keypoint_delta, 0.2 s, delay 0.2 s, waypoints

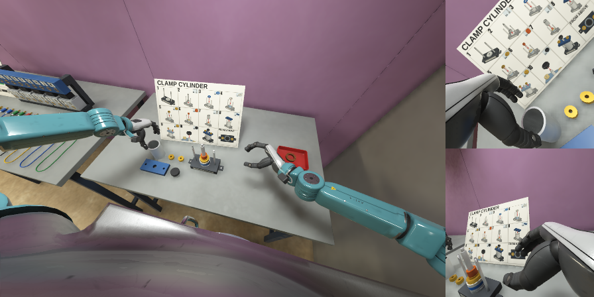R 97 483 310, -83 50 23, 15 -20 97, 46, tips 15 17 125, 21 77 125, 4 77 125. L -317 511 419, 0 100 0, -25 0 -97, 74, tips 15 -2 124, 24 -91 125, 7 -91 125. Base. Head 14 54. Camera 634, 0 81 58, 100 0 0

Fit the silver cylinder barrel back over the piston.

R507497498500501496501499505t500499500m500500500 L496508501502500504497500495t500500500i500500500m500500500 B499500500
